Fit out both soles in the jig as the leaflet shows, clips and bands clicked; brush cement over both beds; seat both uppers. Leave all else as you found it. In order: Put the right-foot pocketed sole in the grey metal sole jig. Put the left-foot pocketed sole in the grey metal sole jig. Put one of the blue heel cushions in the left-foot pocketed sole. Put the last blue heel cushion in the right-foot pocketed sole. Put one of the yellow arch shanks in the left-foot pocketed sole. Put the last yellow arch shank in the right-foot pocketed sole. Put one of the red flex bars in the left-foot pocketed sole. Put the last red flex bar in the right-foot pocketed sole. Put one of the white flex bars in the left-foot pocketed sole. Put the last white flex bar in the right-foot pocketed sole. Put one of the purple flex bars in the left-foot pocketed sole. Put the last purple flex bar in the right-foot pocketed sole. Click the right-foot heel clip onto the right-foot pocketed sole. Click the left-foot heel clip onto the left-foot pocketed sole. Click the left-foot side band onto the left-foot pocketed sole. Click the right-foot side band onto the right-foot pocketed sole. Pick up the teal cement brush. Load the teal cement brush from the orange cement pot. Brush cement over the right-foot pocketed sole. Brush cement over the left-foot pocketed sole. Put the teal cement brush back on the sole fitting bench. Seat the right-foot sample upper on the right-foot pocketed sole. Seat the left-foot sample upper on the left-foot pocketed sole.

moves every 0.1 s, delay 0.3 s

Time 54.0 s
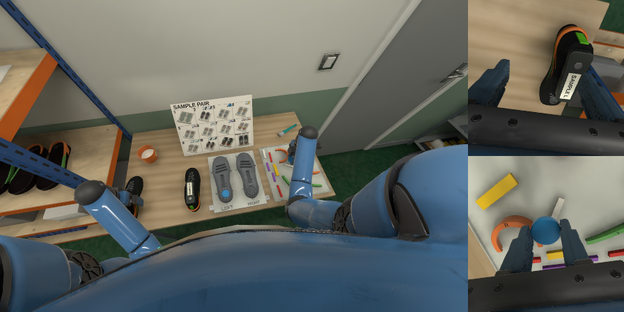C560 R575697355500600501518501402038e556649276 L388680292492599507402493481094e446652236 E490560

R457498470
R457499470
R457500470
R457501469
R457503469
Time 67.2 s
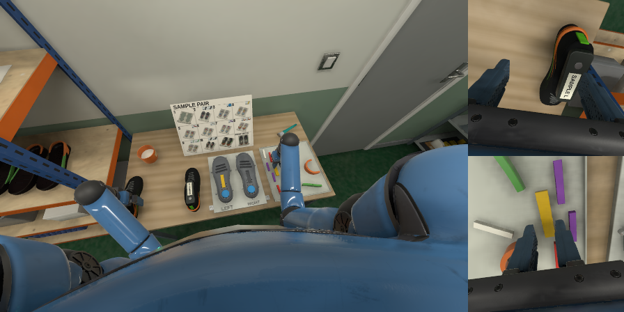C560 R560703352500600500402500481027e554650273 L389680293492599508402494481094e446652236 E490560

R499505501
R498513501501499500500
R498517502
R499515501
R499509501
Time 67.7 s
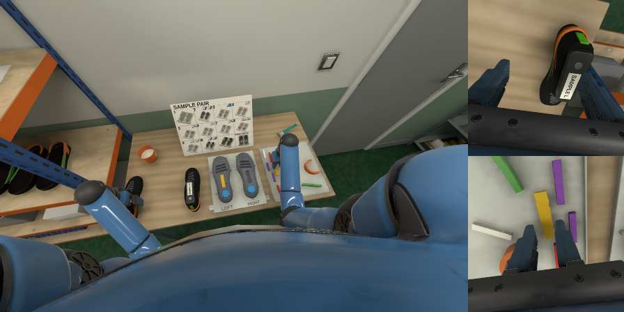C560 R559705352500600500402500481027e554650272 L388680293492599508402494481094e446652236 E490560

hold
hold
R500500499500500500473
hold
hold
hold
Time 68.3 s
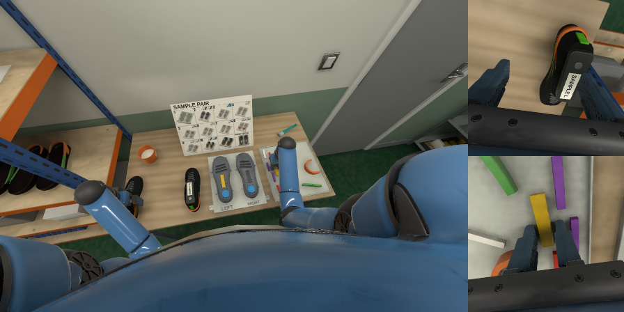C560 R559710353500600501402500481027e553650272 L388680293492599508402494481094e446652236 E490560

hold
hold
hold
hold
R493488498
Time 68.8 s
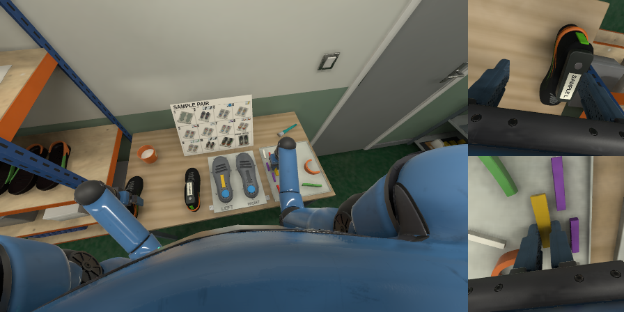C560 R559710352500600500402500481016e554650272 L388680293492599508402494481094e446652236 E490560

R484478495
R472478491
R461482487
R456485485
R455487485
R455492485
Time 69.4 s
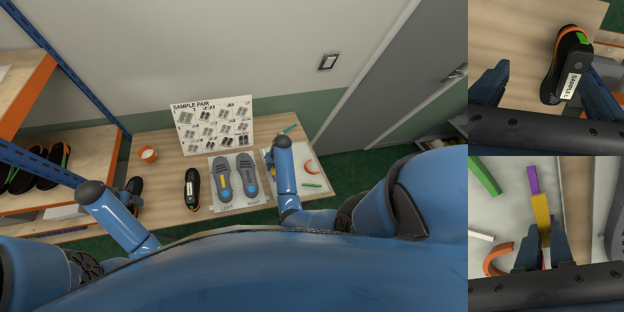C560 R547701349500600501402500481016e552651269 L388680293492599507402494481094e446652236 E490560

R456498486499501500500
R463504488
R472507491
R485505495500500501500
R495501499
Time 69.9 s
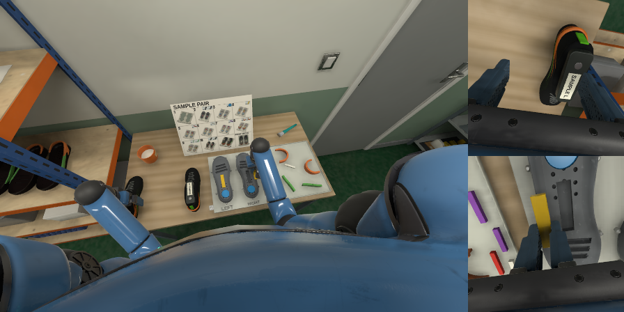C560 R524698341501600500402501482016e549651266 L389680293492599507402494481094e446652236 E490560

hold
hold
R501505500
R501509499
R500509499
